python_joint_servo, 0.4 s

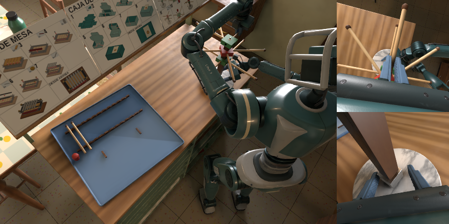R joints 51 13 -68 70 98 -45 -59, 498 118 860, 3 85 -52, 100 -4 0, 67. L joints 104 26 -85 81 -82 84 10, 547 60 1135, 22 -24 -95, -74 -68 0, 9. Torso joints 413. Base. Camera -382 544 1916, 53 -10 -84, -11 -99 4
right.servo_j([0.884, 0.221, -1.187, 1.216, 1.703, -0.781, -1.031])
right.gripper.move(0.067)
left.servo_j([1.816, 0.454, -1.479, 1.422, -1.435, 1.469, 0.166])
left.gripper.move(0.009)
torso.move(0.413)
base.move(0.000, 0.000, 0.000)

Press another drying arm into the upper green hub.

right.servo_j([0.879, 0.208, -1.218, 1.175, 1.671, -0.784, -1.032])
left.servo_j([1.813, 0.420, -1.485, 1.362, -1.429, 1.488, 0.147])
left.gripper.move(0.000)
torso.move(0.412)
base.move(0.000, 0.000, 0.001)
